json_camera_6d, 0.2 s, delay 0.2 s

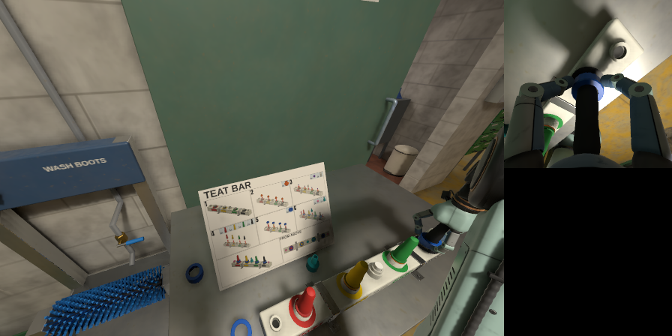R 572 224 534, 1 83 57, 50 49 -71, 49, tips 0 -32 146, 28 14 146, -28 19 147. Base. Camera 575, 0 -83 -56
{"arm": {"position": [0.572, 0.224, 0.534], "rotation": [0.863, -0.289, 0.414, 0.505, 0.486, -0.714], "gripper": 0.049, "thumb": [0.000, -0.032, 0.146], "index": [0.028, 0.014, 0.146], "middle": [-0.028, 0.019, 0.147]}, "base": [0.000, 0.000, 0.000]}

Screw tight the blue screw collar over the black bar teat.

{"arm": {"position": [0.571, 0.225, 0.533], "rotation": [0.864, -0.288, 0.413, 0.504, 0.486, -0.714], "gripper": 0.071, "thumb": [0.000, -0.043, 0.146], "index": [0.038, 0.022, 0.146], "middle": [-0.036, 0.022, 0.147]}, "base": [0.000, 0.000, 0.000]}
